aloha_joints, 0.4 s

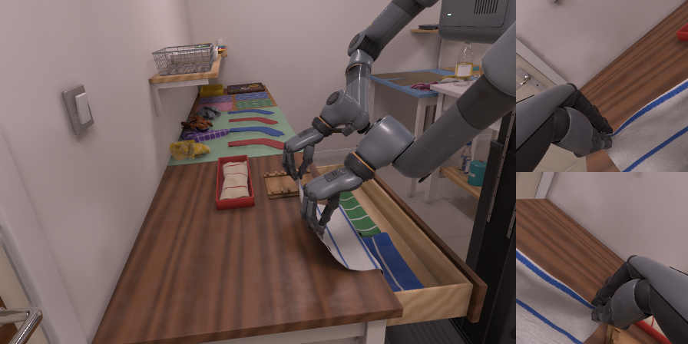R joints 31 42 -79 99 -10 -59 94, 512 -73 926, 14 0 -99, 99 3 14, 0, tips 15 37 125, 24 51 125, 6 53 126, -13 47 121. L joints 56 60 -112 106 -10 -52 124, 505 181 927, 13 1 -99, -99 -3 -13, 0, tips 15 -38 124, 24 -52 125, 6 -51 125, -13 -48 121. Torso joints 868. Base. Camera 632 783 1325, -1 -91 -41, -100 5 -8
[0.982, 1.042, -1.962, 1.844, -0.170, -0.908, 2.172, 0.00, 0.015, -0.038, 0.124, 0.024, -0.052, 0.125, 0.006, -0.051, 0.125, -0.013, -0.048, 0.121, 0.533, 0.730, -1.383, 1.735, -0.177, -1.038, 1.640, 0.00, 0.015, 0.037, 0.125, 0.024, 0.051, 0.125, 0.006, 0.053, 0.126, -0.013, 0.047, 0.121, 0.868, 0.000, 0.000, 0.000]

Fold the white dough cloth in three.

[0.984, 1.037, -1.957, 1.829, -0.162, -0.896, 2.167, 0.00, 0.020, -0.069, 0.111, 0.023, -0.033, 0.117, 0.006, -0.042, 0.120, -0.013, -0.048, 0.121, 0.540, 0.724, -1.379, 1.719, -0.168, -1.029, 1.635, 0.00, 0.020, 0.068, 0.111, 0.023, 0.035, 0.117, 0.006, 0.041, 0.120, -0.013, 0.048, 0.121, 0.868, 0.000, 0.000, 0.000]
